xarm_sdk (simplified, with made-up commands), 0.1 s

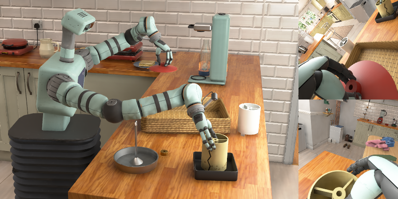R 677 -526 122, 54 -13 -83, -24 -97 0, 72, tips 12 -4 104, 18 82 105, 3 81 106. L 503 53 260, 0 0 -100, -90 44 0, 20, tips 12 -20 105, 21 -51 106, 6 -53 105. Base. Camera 473 -1861 743, -2 94 -33, 100 2 1
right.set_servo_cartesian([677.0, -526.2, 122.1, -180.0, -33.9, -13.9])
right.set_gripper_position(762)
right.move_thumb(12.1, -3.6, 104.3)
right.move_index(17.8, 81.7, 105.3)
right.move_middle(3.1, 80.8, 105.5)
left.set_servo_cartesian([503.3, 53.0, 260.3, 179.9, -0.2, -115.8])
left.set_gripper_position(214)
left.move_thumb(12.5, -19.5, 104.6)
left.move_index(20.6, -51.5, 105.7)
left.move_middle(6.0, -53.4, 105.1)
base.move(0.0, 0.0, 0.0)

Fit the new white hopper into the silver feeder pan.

right.set_servo_cartesian([677.2, -526.2, 142.9, -180.0, -33.9, -13.9])
right.set_gripper_position(760)
right.move_thumb(13.1, -3.3, 104.3)
right.move_index(17.7, 82.1, 105.2)
right.move_middle(3.2, 81.2, 105.5)
left.set_servo_cartesian([503.0, 52.9, 260.6, 180.0, -0.2, -115.8])
left.set_gripper_position(60)
left.move_thumb(14.9, -35.6, 100.5)
left.move_index(19.2, -42.8, 102.9)
left.move_middle(6.0, -47.2, 103.3)
base.move(0.1, 0.2, 0.0)
